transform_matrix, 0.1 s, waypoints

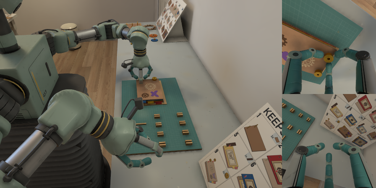R 481 -353 182, 70 0 -71, 0 -100 -1, 27, tips 0 -22 146, 18 10 146, -19 11 146. L 486 201 40, 0 0 -100, -84 54 0, 32, tips 0 24 133, 20 -12 133, -20 -12 133. Base. Camera 442 -667 626, 4 79 -62, 100 -7 -2
right matrix: 0.711 0.002 0.703 0.481 -0.002 -1.000 0.005 -0.353 0.703 -0.005 -0.711 0.182; gripper: 0.027; thumb: 0.000 -0.022 0.146; index: 0.018 0.010 0.146; middle: -0.019 0.011 0.146
left matrix: -0.541 -0.841 -0.002 0.486 -0.841 0.541 0.001 0.201 0.000 0.002 -1.000 0.040; gripper: 0.032; thumb: 0.000 0.024 0.133; index: 0.020 -0.012 0.133; middle: -0.020 -0.012 0.133
base: 0.000 0.000 0.000

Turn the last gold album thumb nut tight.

right matrix: 0.713 0.007 0.701 0.480 -0.002 -1.000 0.012 -0.352 0.701 -0.010 -0.713 0.183; gripper: 0.026; middle: -0.018 0.011 0.146
left matrix: -0.545 -0.838 -0.002 0.486 -0.838 0.545 0.001 0.201 0.000 0.002 -1.000 0.040; gripper: 0.031; thumb: 0.000 0.023 0.132; index: 0.020 -0.012 0.132
